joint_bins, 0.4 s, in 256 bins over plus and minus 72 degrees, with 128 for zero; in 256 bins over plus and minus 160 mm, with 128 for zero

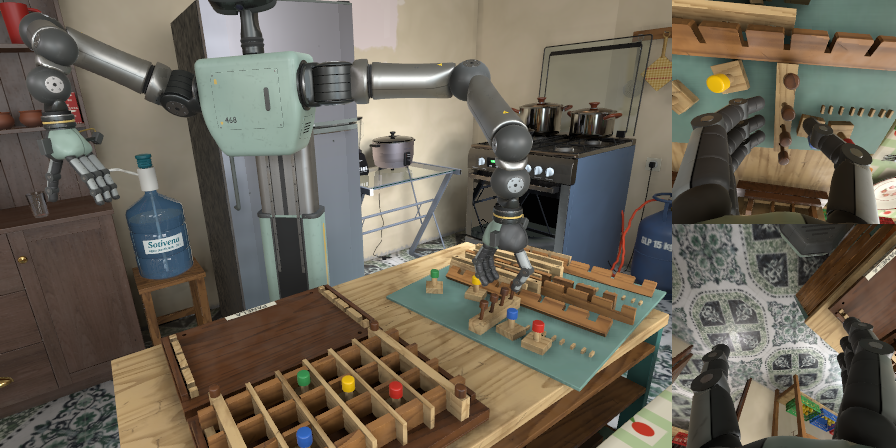R joints 133 45 -128 114 -73 24 63, 485 -268 349, 0 0 -100, 0 100 0, 126, tips 0 -75 145, 23 74 147, 0 74 147, -23 74 147. L joints 91 96 -118 87 -64 1 -47, 305 660 98, -1 0 -100, 61 79 -1, 44, tips 0 32 145, 23 -30 147, 0 -30 147, -23 -30 146. Torso joints 836. Base. Camera 1210 512 542, -92 -24 -32, -23 97 -6

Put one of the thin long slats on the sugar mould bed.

128 128 128 128 128 128 128 255 128 128 128 128 128 128 128 128 128 128 128 128 127 127 127 127 129 129 128 89 128 128 128 128 128 128 128 128 128 128 128 128 128 128 128 128
